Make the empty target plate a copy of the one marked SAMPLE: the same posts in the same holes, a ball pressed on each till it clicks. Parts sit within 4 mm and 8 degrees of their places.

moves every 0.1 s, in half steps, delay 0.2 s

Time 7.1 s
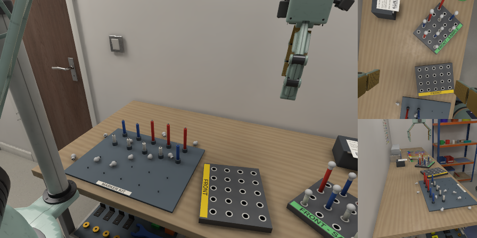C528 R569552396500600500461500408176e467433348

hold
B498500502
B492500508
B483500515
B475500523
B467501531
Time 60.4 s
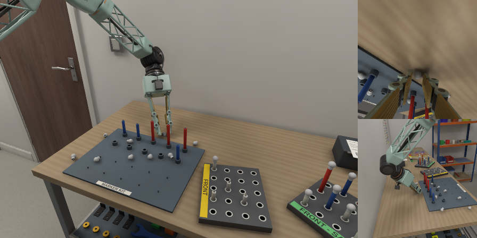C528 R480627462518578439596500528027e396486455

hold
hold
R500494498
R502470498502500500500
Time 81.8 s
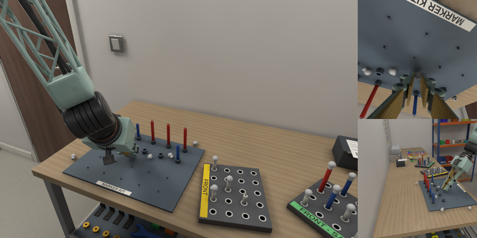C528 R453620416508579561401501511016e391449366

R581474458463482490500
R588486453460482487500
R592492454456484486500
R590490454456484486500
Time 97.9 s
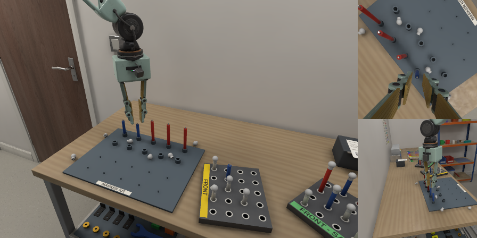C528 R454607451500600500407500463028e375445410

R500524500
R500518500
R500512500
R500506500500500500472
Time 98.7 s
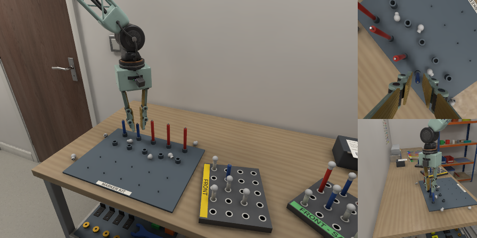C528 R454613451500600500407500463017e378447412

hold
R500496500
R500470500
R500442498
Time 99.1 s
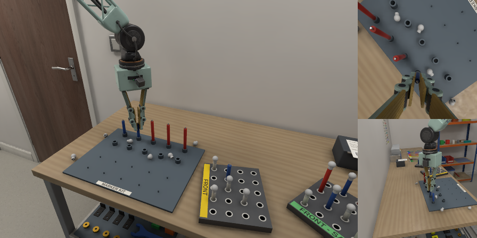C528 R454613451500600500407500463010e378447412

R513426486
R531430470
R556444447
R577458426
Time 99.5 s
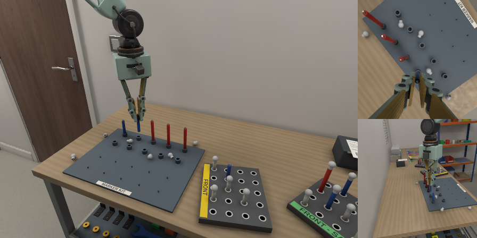C528 R457599448501600500407501463010e373442407

R590478415
R591492411
R594500412
R598500413
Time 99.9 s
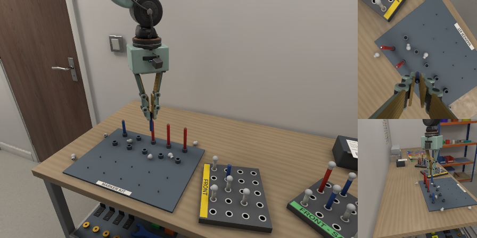C528 R475592430498600501407499463010e382445398

R601504417
R605504422
R607504429
R610504434
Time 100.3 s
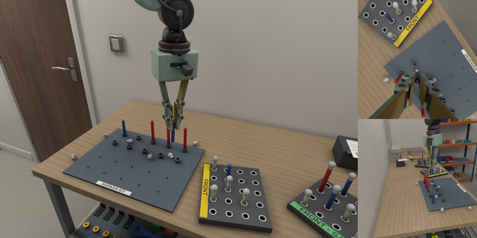C528 R497592412498600501407498463010e396454390

R613504438
R616504443
R620506448
R621510452
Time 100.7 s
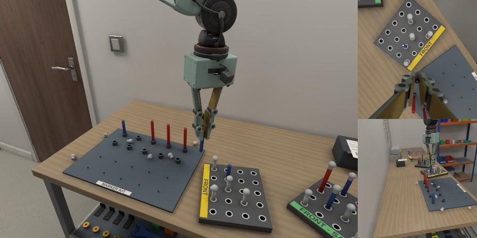C528 R521592399498600501407498463010e412469384

R612518456
R601524460
R589536466
R575550473
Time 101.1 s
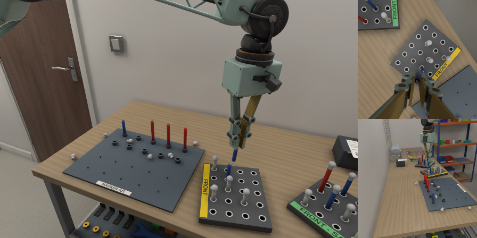C528 R545594389498600500407498463010e431492379

R555558481
R531554488
R513540495
R504526499
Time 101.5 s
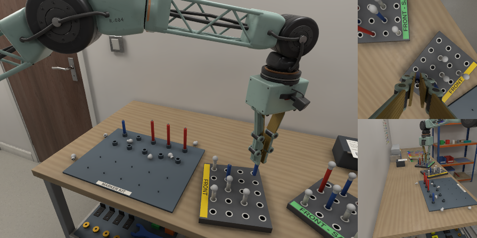C528 R557605385498600500407498463010e441511377

R500514500
hold
hold
hold
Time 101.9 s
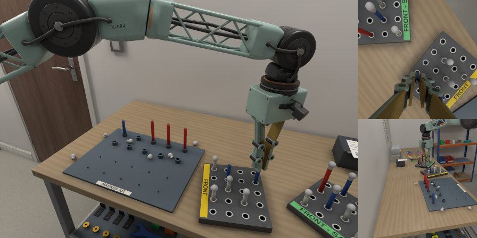C528 R557608385500600500407500463010e441510377

R500502500
R502504500
R502508500
R500510500
R500510500
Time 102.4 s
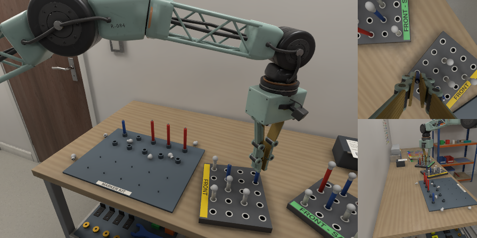C528 R558609385500600500407500463010e441511377

R500508500
R500510500
R500512500
R500512500
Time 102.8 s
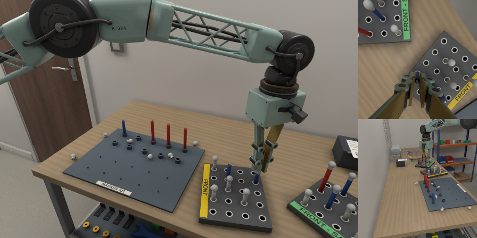C528 R558611385500600500407500463010e441511377

R500512500
R500508500
hold
hold
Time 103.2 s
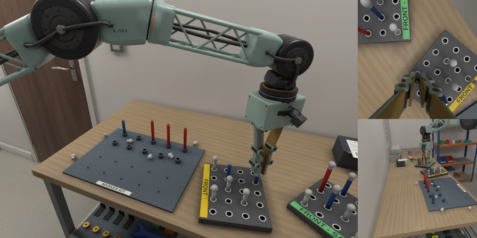C528 R558613385500600500407500463010e441512377

R500500500500500500518
hold
hold
hold
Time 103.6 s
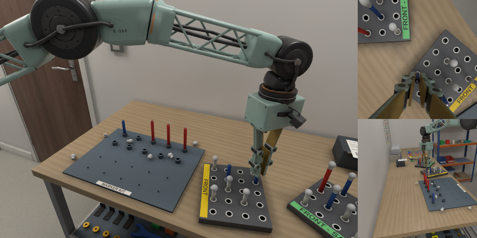C528 R558614385500600500407500463022e441512377

R500494500
R500470500
R496448501
R482442506
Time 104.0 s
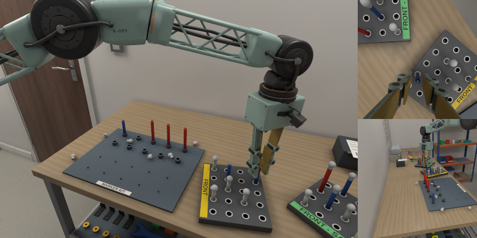C528 R558611385500600500407500463028e441511377

R466450513
R442464522
R424474529
R409480536
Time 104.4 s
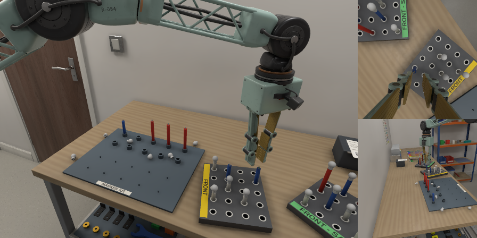C528 R550601388500600500407500463028e434497379

R395486541
R386490545
R384492547
R385492551
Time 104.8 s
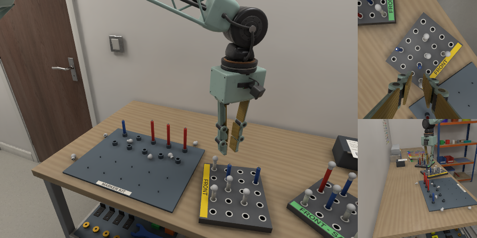C528 R528598396502600500407501463028e416473383

R386494553501500504500
R386496557
R389496560
R392496565
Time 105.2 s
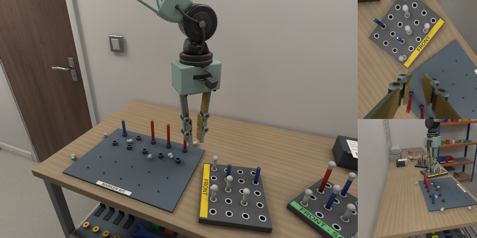C528 R505597406503600500407502463028e403460387

R394496567
R397496572
R400496575
R403496580
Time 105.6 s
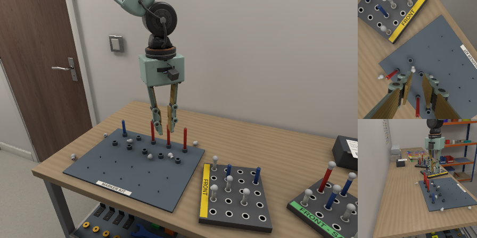C528 R481597421503600500407502463028e386448393

R405496582
R406500584
R406502586
R413508580
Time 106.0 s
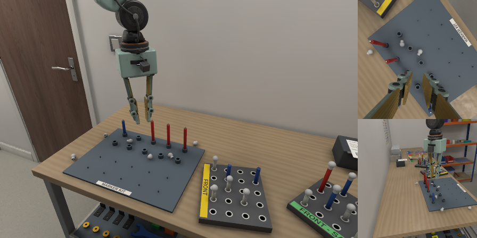C528 R457596440502600499407502463028e370439402

R426516570
R444524553
R466530536
R484528517
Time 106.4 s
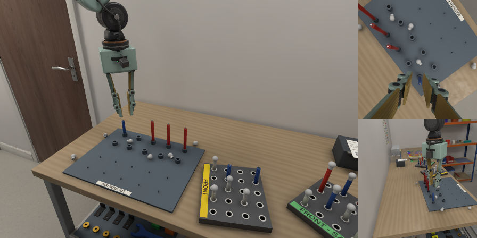C528 R440599455502600499407501463028e362437410

R496522509
R502512502
R502504500
hold
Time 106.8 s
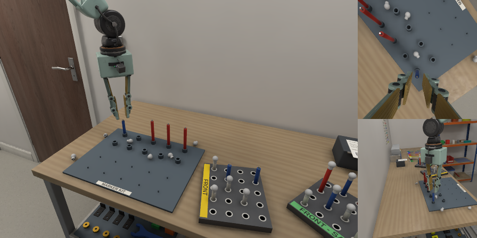C528 R438604457500600500407500463028e364439412

hold
hold
R500514500
R500526500
R502534500
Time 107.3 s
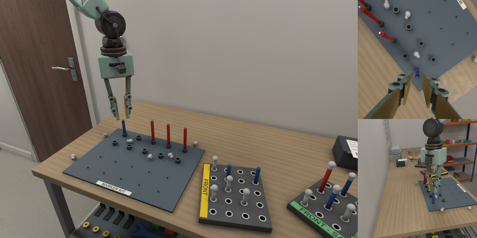C528 R438604457500600500407500463028e364439412

R500532500
R500526502
R500518502
R500508500
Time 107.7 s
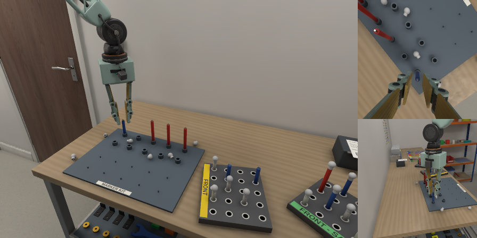C528 R438612457500600500407500463028e368442415

R500506500500500500472
hold
hold
hold
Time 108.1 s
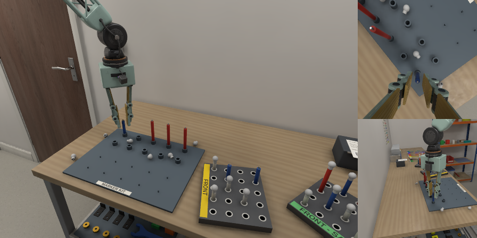C528 R438613458500600500407500463028e369443415

hold
hold
R500496500
R500472500
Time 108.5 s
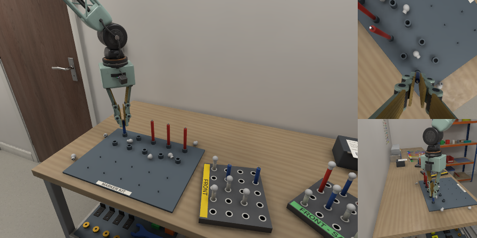C528 R438613458500600500407500463010e369443415

R503448497
R514440484
R529450467
R554460440
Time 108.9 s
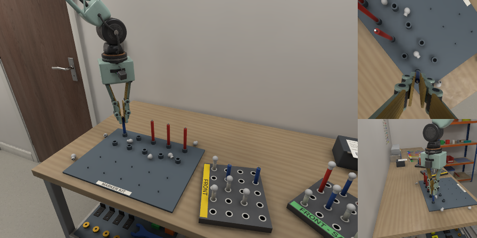C528 R438606457501600500407501463010e365439411

R575468418
R585480408
R588484404
R588488404
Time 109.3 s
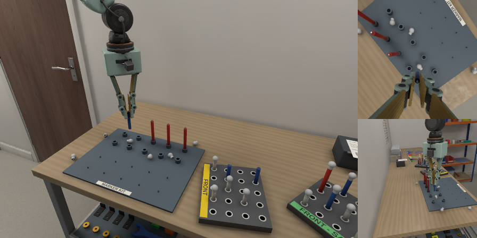C528 R449598446499600501407500463010e367438404

R588490402
R588492402
R588490402
R588490404
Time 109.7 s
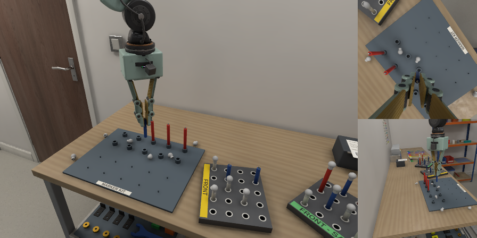C528 R470594422498600502407499463010e380443392

R588492404
R586492404
R588492404
R588490404
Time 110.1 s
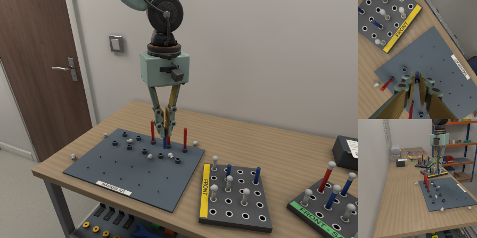C528 R487592403498600501407499463010e388448385

R588492402
R588496402
R588502402
R586518406
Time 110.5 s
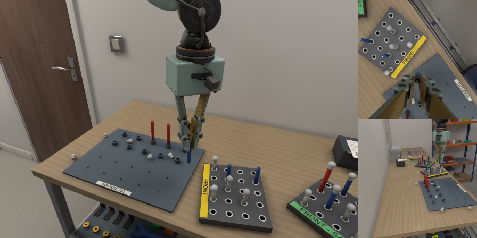C528 R509589380498600501407499463010e404459372

R580538413
R564560432
R543572454
R523566478
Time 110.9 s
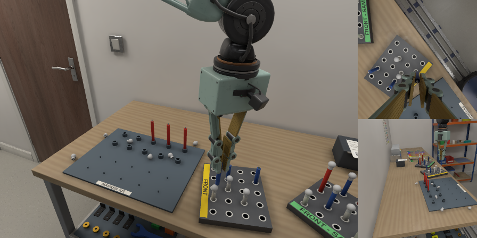C528 R525592362498600501407498463010e414470364

R510550492
R500534498
R500520500
R500508502
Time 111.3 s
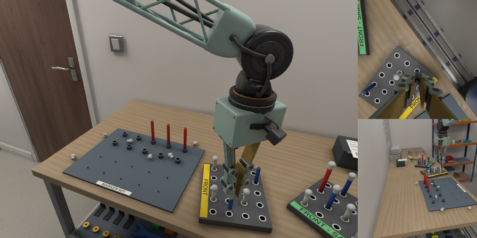C528 R531606356499600501407499463010e422479361

hold
R500500500
hold
hold
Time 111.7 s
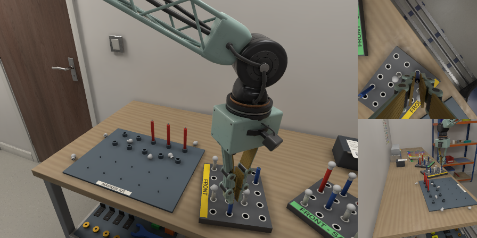C528 R531608356500600500407500463010e422479361

R500504502
R500506502
R500508502
R500508500
R500510500
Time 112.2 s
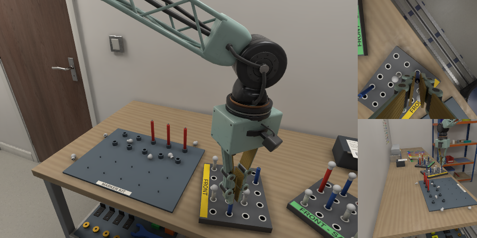C528 R531609356500600500407500463010e422479361

R500512500
R500512500
R500512500
R500510500
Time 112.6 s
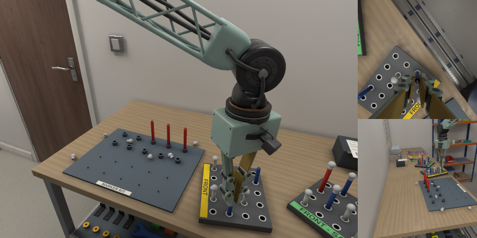C528 R531611356500600500407500463010e422480361

R500510500
hold
hold
R500500500500500500518
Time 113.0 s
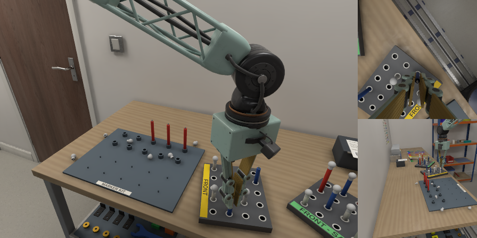C528 R531614356500600500407500463010e423481361

hold
hold
hold
hold
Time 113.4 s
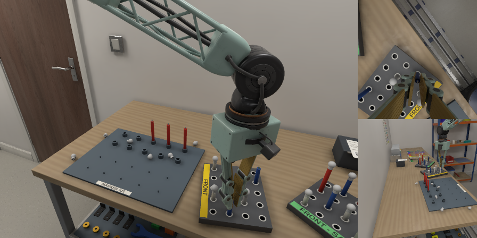C528 R531614356500600500407500463025e423481361

R500486500
R498462500
R493448505502500500500
R487448512504502501500
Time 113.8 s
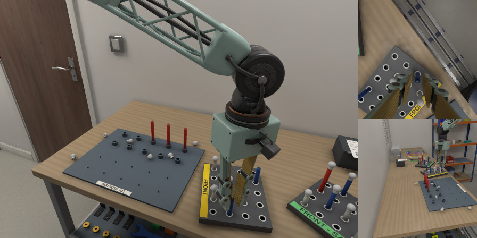C528 R531612356500600500407500463028e422480361

R469464528512506503500
R445480548522512505500
R430494559527514506500
R422504567529512506500
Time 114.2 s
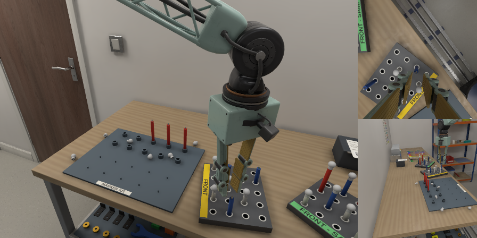C528 R525602361499600506406501466028e416472361

R418510570527512508500
R418514570527512508500
R419516571529512508500
R418518568531514509500
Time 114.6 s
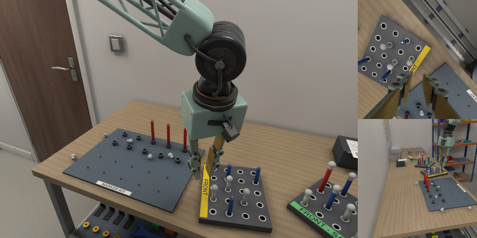C528 R510603373498597522403504475028e409464361

R418518570531512509500
R419518571527510508500
R421520571527510508500
R421524571527512508500
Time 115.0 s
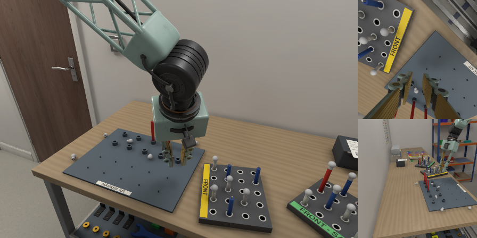C528 R492607389498591541401504485028e401457361

R430530567527512508500
R442532561523508507500
R457532546517506506500
R474530533
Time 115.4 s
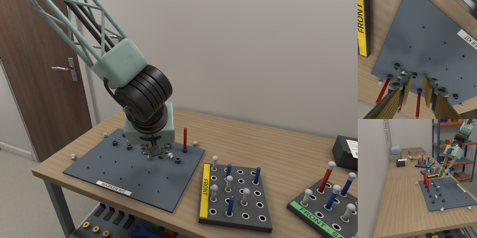C528 R474613406499581558400502496028e399455362

R490524520
R497518512
R499510506
hold
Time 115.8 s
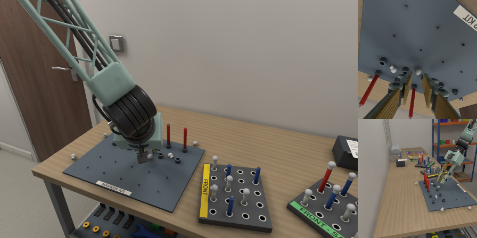C528 R470619413499578563400501498028e401457363

hold
hold
R501508506
R499516512
R500522518
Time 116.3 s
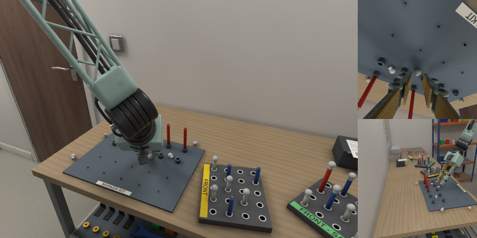C528 R470620413499578563400500498028e402458363

R499520516
R499516514
R500510508
R501506504
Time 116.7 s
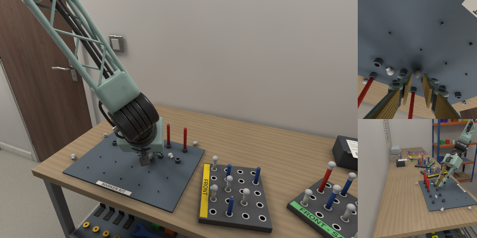C528 R470624416499578563400500498028e404460365

R500504502500500500472
hold
hold
hold
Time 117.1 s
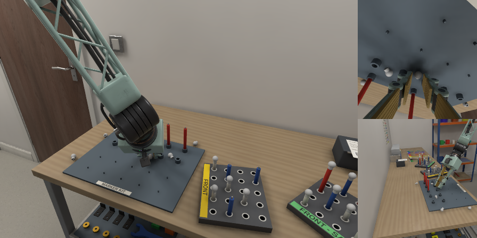C528 R469625418499578563400500498028e406461366

hold
hold
R500496500
R503478497498498500500
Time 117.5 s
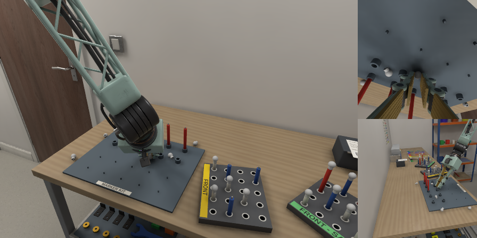C528 R469625418499578563400500498016e406461366

R508458491494496499500
R521454480481492494500
R536460465468486489500
R549464451456484486500
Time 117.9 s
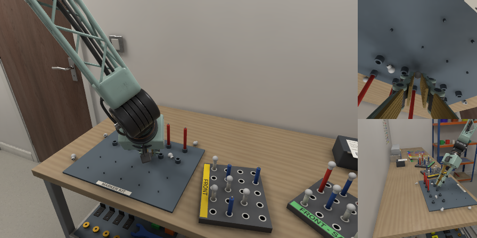C528 R470621417499579561400501497016e402458366

R560468439450482483500
R574468432449482481500
R580470423449484481500
R577474425448484483500
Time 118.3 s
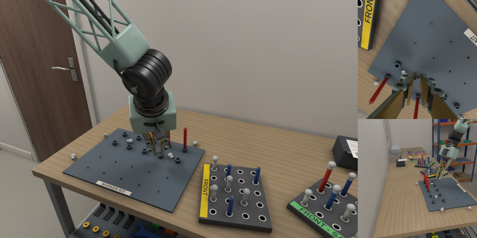C528 R482611405501594534402508481016e394451373

R572478431449484481500
R567482435447482480500
R565480434447482479500
R574478430447484479500
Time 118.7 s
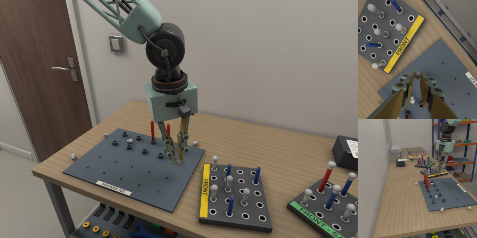C528 R497606390509599506406510467016e395452377

R577478425447484480500
R575484428449484481500
R564488438451484479500
R556496449457484481500
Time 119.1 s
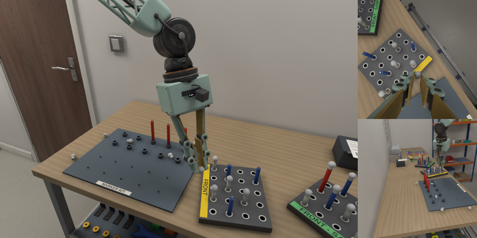C528 R512602375522594474413507451016e397455383

R548506455465488484500
R536516467477494491500
R523524480489496494500
R510522490
